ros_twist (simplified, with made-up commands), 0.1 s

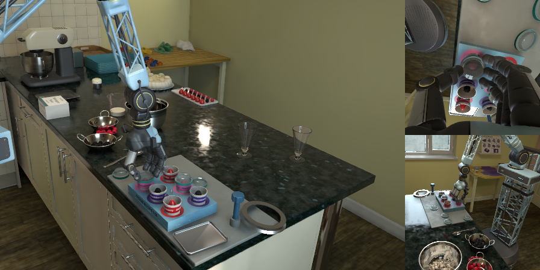R 591 -146 112, 5 -1 -100, 99 -9 5, 42, tips 0 -32 174, 30 29 177, 0 34 176, -30 28 177. Camera -228 -998 782, 73 55 -41, 61 -79 5

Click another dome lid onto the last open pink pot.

twist: {linear: {x: 0.001, y: -0.001, z: 0.070}, angular: {x: 0.00, y: 0.00, z: 0.00}}
gripper: {position: 0.040}
thumb: {thumb_x: 0.000, thumb_y: -0.016, thumb_z: -0.007}
index: {index_x: 0.000, index_y: 0.000, index_z: 0.000}
middle: {middle_x: 0.000, middle_y: 0.030, middle_z: 0.000}
ring: {ring_x: 0.000, ring_y: 0.000, ring_z: 0.000}
